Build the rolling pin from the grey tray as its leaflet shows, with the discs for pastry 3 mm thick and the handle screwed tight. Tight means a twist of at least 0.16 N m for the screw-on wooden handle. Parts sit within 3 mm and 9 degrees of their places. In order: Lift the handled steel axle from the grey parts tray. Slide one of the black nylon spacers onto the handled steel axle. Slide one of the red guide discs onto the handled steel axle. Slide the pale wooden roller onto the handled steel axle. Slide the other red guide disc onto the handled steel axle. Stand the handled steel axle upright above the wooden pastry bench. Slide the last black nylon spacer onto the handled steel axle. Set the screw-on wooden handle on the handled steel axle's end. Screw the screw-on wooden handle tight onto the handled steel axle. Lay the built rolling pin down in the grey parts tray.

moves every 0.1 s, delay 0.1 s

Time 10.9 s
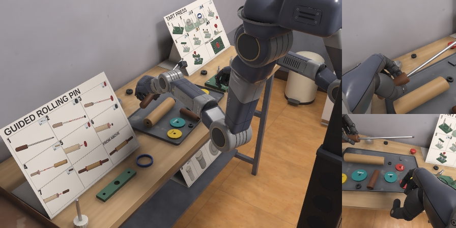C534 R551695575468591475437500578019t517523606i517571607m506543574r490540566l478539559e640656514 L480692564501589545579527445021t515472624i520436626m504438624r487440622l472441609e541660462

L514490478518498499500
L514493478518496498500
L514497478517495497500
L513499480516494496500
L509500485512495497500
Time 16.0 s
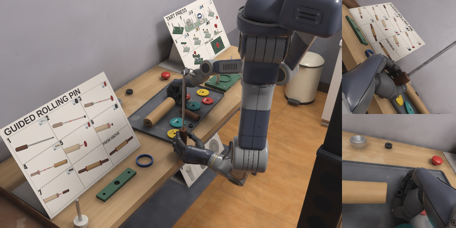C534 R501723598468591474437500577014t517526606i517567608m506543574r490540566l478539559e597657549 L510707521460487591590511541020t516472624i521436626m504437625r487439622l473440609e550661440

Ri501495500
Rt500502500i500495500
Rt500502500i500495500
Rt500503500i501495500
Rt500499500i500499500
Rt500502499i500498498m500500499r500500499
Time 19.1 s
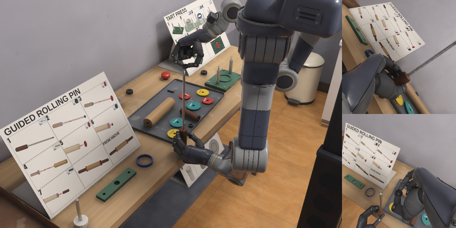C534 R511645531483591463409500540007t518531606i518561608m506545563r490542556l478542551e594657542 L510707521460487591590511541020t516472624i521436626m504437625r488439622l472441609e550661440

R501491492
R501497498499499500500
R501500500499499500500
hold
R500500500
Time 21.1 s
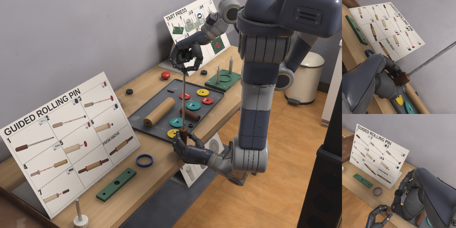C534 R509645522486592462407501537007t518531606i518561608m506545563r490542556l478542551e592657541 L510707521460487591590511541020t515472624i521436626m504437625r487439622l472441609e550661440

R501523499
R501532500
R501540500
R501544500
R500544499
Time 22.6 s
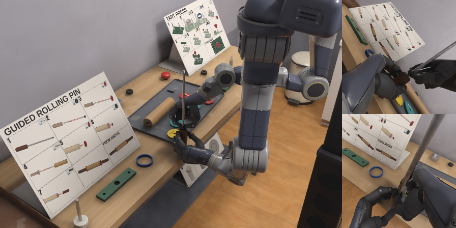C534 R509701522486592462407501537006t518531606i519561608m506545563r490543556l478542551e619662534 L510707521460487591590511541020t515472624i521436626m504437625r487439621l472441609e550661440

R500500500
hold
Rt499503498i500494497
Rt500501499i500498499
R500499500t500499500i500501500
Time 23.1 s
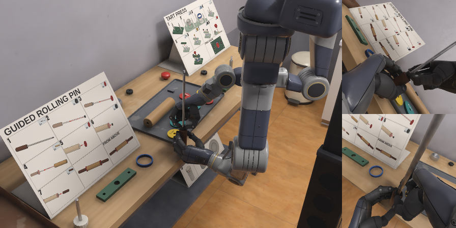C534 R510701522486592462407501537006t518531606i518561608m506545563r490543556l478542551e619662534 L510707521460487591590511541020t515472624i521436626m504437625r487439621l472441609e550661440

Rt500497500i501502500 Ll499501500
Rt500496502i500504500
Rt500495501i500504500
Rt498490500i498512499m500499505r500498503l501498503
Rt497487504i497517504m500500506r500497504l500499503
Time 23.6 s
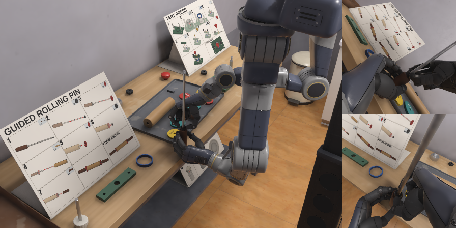C534 R509701522486592462407501537012t518528608i519564608m506545563r490543556l478542551e619662534 L510707521460487591590511541020t515472624i521436626m504437625r487439621l472441609e550661440

Rm500500506r500498506l500499504
Rt499493503m500500506l500499502
Rt499496501m500499505l500500502
Rt500498500r500500502l501498503
R501499501r500500502
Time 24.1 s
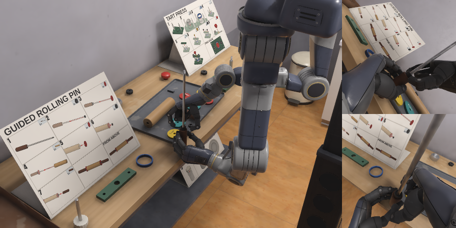C534 R509701522486592462407501537035t515512612i516582612m506543573r490540563l478540556e619662534 L510707521460487591590511541021t515472624i521436626m504437625r487439621l472441609e550661440

R505495509r500500502l501499503
R509492519500501500500r500500502
R510494529500506500500
R509497536500511500500 Ll501502500
R507501535500514500500
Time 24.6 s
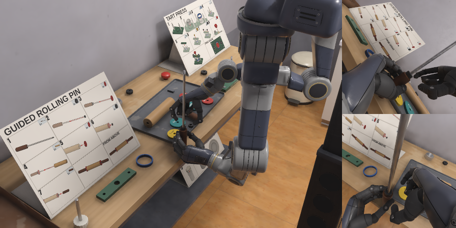C534 R512699530485592463409501541035t515512612i516582612m506543574r490540566l479539559e622662532 L510707521460487591590511541020t515472624i521436626m504437625r487439621l472441609e550661440

R504505533500517500500
R504506532500518500500
R504506531500518500500
R504506530501518500500
R503505530501518500500
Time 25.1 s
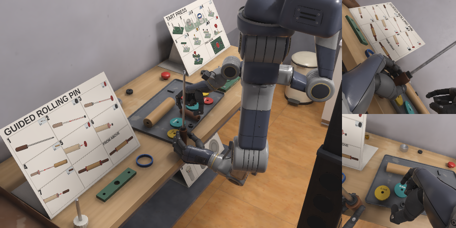C534 R514701548474591469426502567035t515512612i516582612m506543574r490540566l479539560e624662531 L510707521460487591590511541020t515472624i521436626m504437625r487439621l472441609e550661440

R503505529500517500500
R503505529500517500500
R503505529501518500500
R503505529501518500500
R504505528501518500500
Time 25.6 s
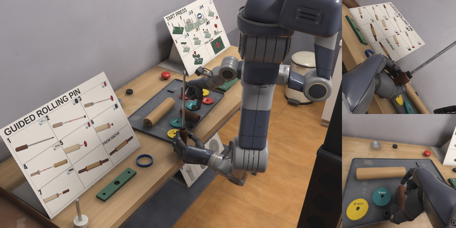C534 R516704565465592480453501588035t515512612i516582612m506543574r490540566l479539560e622662531 L510707521460487591590511541020t515472624i521436626m504437625r487439621l472441609e550661440

R504505528500518500500
R503505529500517500500
R503505530501517500500
R503506529501518500500
R503505529500518500500
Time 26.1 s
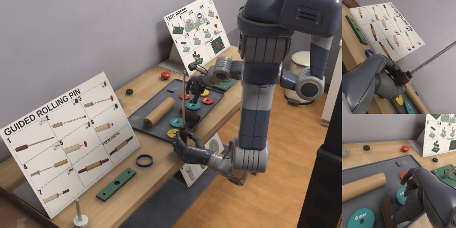C534 R517707582460592493484501599036t515512612i516582612m506543574r490540566l479539560e616662534 L510707521460487591590511541020t515472624i521436626m504437625r487439621l472441609e550661440

R503505529500518500500
R503505530501518500500
R502505529501517500500
R502505527500515500500
R502503521500512500500
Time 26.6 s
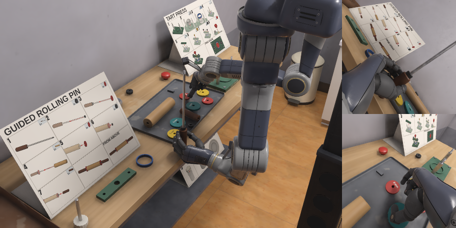C534 R518710599460591507518500598036t515512612i516582612m506543574r490540566l479539560e607661539 L510707521460487591590511541020t515472624i521436626m504437625r487439621l472441609e550661440

R502502515500508500500
R502501507500504500500
hold
hold
R500499499
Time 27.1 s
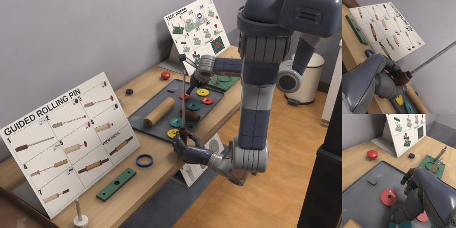C534 R519711607461591512531501595036t515512612i516582612m506543574r490540566l479539560e602659541 L510707521460487591590511541021t515472624i521436626m504437625r487439621l472441609e550661440

R499501500
R493506502
R488513503
R488517503
R492519502501500500500
R496517500
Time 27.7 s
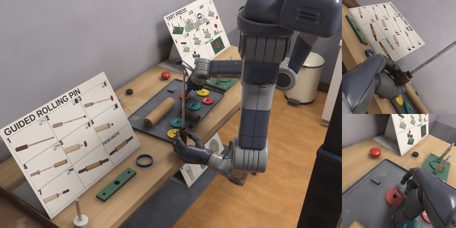C534 R515716608461591512531500595036t515512612i516582612m506543574r490540566l479539560e597658544 L510707521460487591590511541021t515472624i521436626m504437625r487439621l472441609e550661440

R499513499 L501504498
R501507499
hold
hold
Rt499499501
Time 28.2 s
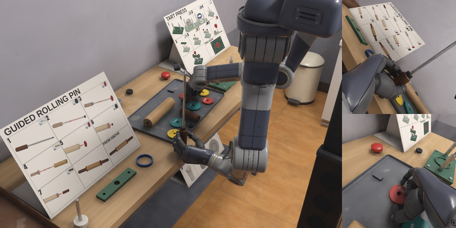C534 R513722608461591513531500595035t516512611i516582612m506543574r490540566l479539560e595657545 L510707521460487591590511541021t515472624i521436626m504437625r487439621l472441609e550661440

Rt500504496i501495495
hold
Rt500504496i500495497
Rt500504498i500496499
Rt500501500i500499500
Rt500503500i501497499m500500498r500500498l500501498
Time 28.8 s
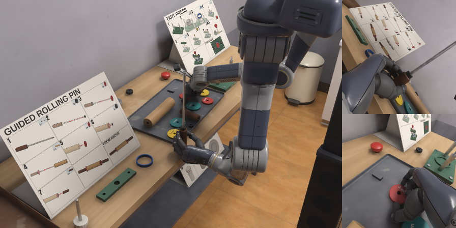C534 R514722608461591513531500595028t516517607i516577608m506543574r490540566l479539560e595657545 L510707521460487591590511541020t515472624i521436626m504437625r487439621l472441609e550661440

R500498500t500505500i501494498m500500497r500500497l501500497
R500489499m500500497r500500497l501500497
R500478496500498500500t500506498i500494499m500500497r500500497l501501497
R501470484500493500500t501507498m500500497r500500497l501500498
R501465472500488500500i501493498m500500497r500500497l500500498
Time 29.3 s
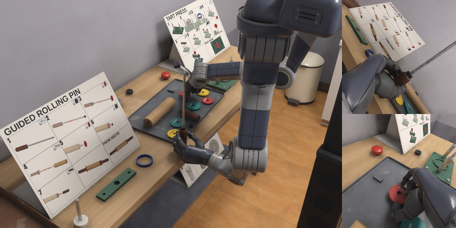C534 R513717608461591513530500595027t516517607i516576607m506543570r490540562l479539556e596658544 L510707521460487591590511541020t515472624i521436626m504437625r487439621l472441609e550661440

R501463465500485500500m500500497r500500497l500500498
R501463463500484500500
R501463462500483500500m500500497r500501497l500501498
R500463461499483500500
R500463462499483500500
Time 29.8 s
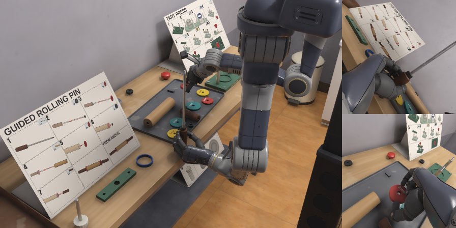C534 R514697589459591502503499600027t517518607i516576608m506543566r490540558l479540553e609661537 L510707521460487591590511541020t515472624i521436626m504437625r487439621l472441609e550661440

R500463462500482500500m500501498r500501499l500501499
R500462461500482500500
R500462462500483500500
R500463462500483500500t499507499m500501500r500502499
R500463462500482499500
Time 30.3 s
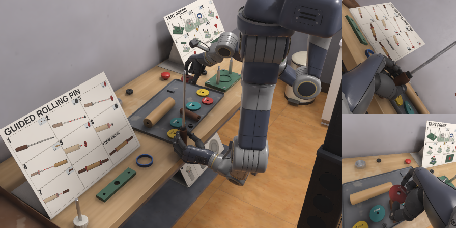C534 R514677567461591488471499596027t517518607i516576608m506544563r490541557l478541551e614662535 L510707521460487591590511541020t515472624i521436626m504437625r487439621l472441609e550661440

R500463462499482499500
R500463462499483500500
R500463461500483500500
R500462462500483500500
R499463463499484500500
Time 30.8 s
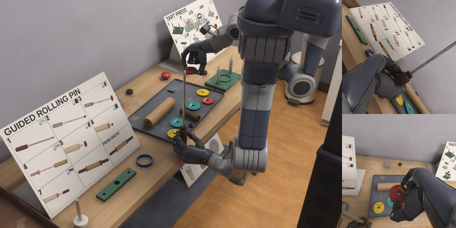C534 R515656546467591476441500581028t515518607i516576608m506545563r490543556l478541551e608661537 L510707521460487591590511541020t515472624i521436626m504437625r487439621l472441609e550661440

R499466465499485500500
R500474473500488500500
R500482482500492500500
R501490491
hold
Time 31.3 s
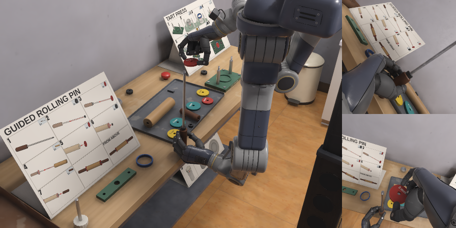C534 R515641529474591469423500564028t515518607i516576608m506545563r490543556l478541551e594657539 L510707521460487591590511541021t515472624i521436626m504437625r487439621l472441609e550661440

hold
R500500500500499500500
hold
hold
hold
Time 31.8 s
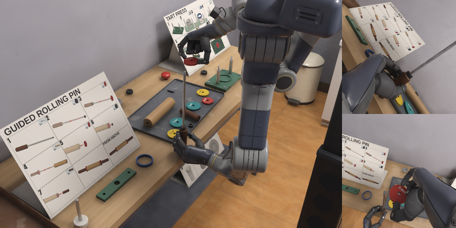C534 R515640529474591469422500563028t515518607i516576608m506545563r490543556l478541551e593657539 L510707521460487591590511541020t515472624i521436626m504437625r487439621l472441609e550661440

hold
R501500500
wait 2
R500500498 Lt495470488r501507497l500502499
R498500495500500501500
R495501492500500502500
R492502489500500502500
R492502487501501502500
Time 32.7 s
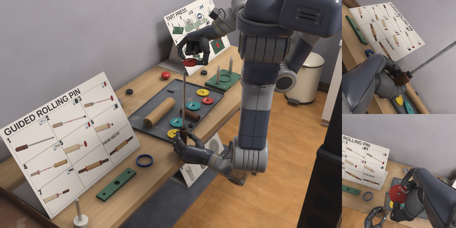C534 R514640527473591469422499563028t515518607i516576608m506545563r490543556l478541551e593657539 L510707521460487591590511541021t515472624i521436626m504437625r488439621l472441609e550661440

R492501487501500503500
R494501490
R497501494500500501500
hold
R500502499
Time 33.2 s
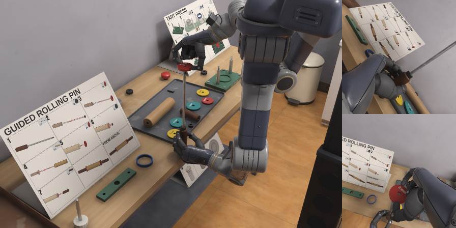C534 R510641521470590469423496563028t515518607i516576608m506545563r490543556l478541551e592657538 L510707521460487591590511541021t515472624i521436626m504437625r488439621l472441609e550661440

R501503500
R501504500
R501505500
R501506500 Ll501503499
R501507500
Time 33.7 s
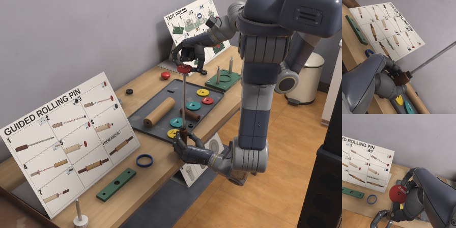C534 R510643521470590469423496563028t515518607i516576608m506545563r490543556l478541551e594658538 L510707521460487591590511541021t515472624i521436626m504437625r488439621l472441609e550661440

R501510500
R501519500
R501529499
R501539499
R501546500
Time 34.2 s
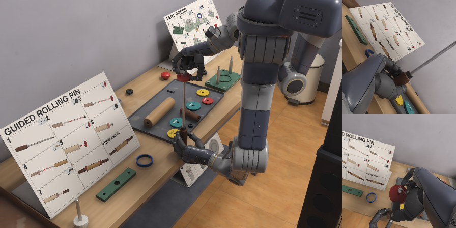C534 R510652521470590469423496563028t515518607i516576608m506545563r490543556l478541551e602660537 L510707521460487591590511541021t515472624i521436626m504437625r488439621l472441609e550661440

R501549500
R501549500
R501549500
R500548500
R500544500
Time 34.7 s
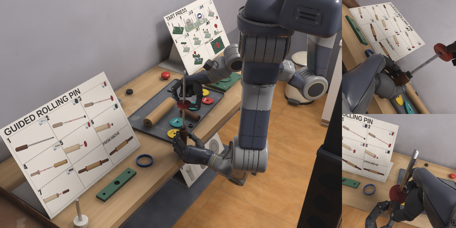C534 R510679521470590469422496563028t515518607i516576608m506545563r490543556l478541551e618662534 L510707521460487591590511541021t515472624i521436626m504437625r488439621l472441609e550661440

R501538500
R501528500
R501518500
R501509500
hold
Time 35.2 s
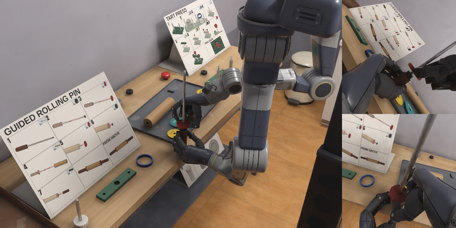C534 R510697521470590469423496563028t515518607i516576608m506545563r490543556l478541551e623662533 L510707521460487591590511541021t515472624i521436626m504437625r488439621l472441609e550661440

hold
Rt501505499i501494498
Rt500502500i500498500
Rt500499500i500501500
R500499499t499498500i500502500
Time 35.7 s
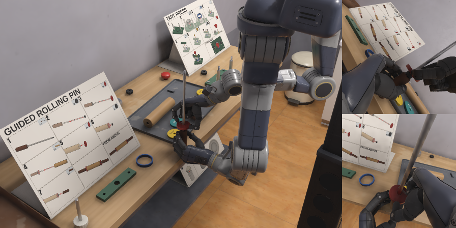C534 R510698521470590469423496563028t516518607i516576608m506545563r490543556l478541551e623662533 L510707521460487591590511541021t515472624i521436626m504437625r488439621l472441609e550661441

Rt499496502i499504502
Rt499495504i499505505
Rt499495505i499504505m500499505r500498504l500499501
Rt500498503m500500506l501498505
Ri500500501m500500506r500498507l500499504
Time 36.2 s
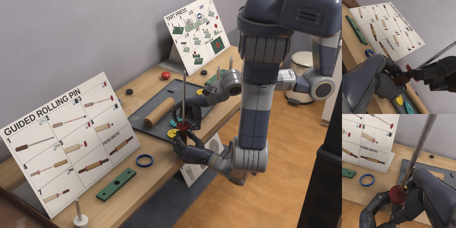C534 R510698521470590469423496563036t514512611i515582613m506545564r490542557l478541551e623662533 L510707521460486591590511541021t515472624i521436626m504437625r488439621l472441609e550661441

Rm500500506r500500504l500499503
R501499501m500499505r500500504l500500502
R505497508
R509495515501500500500l501500502
R513493521r500500502
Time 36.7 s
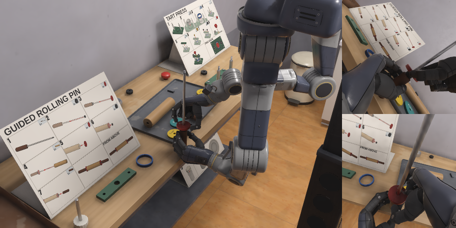C534 R510697522470590469423496563036t515512612i515582613m506544574r490541564l478540557e624662533 L510707521460486591590511541021t515472624i521436626m504437625r488439621l472441609e550661441

R515492524l500500502
R512493520501499499500r500499501
R508495514
R505497507
R502500502
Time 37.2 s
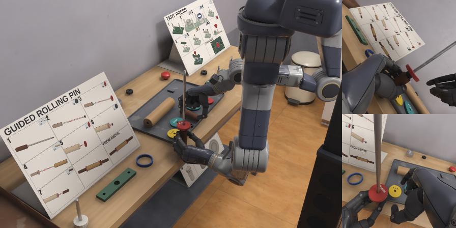C534 R516694533471591471422495562036t515512612i515582613m506544574r490540566l478540559e630661530 L510707521460487591590511541021t515472624i521436626m504437625r488439621l472441609e550661441

hold
hold
hold
Rt501498503i500503504m500500505r500500501 Li499519493m501507497r501506497l502502499
Rt503491509i502511510m499502521r499498513l501498506
Rt502484510i503518510m498523542r498510539l501500527
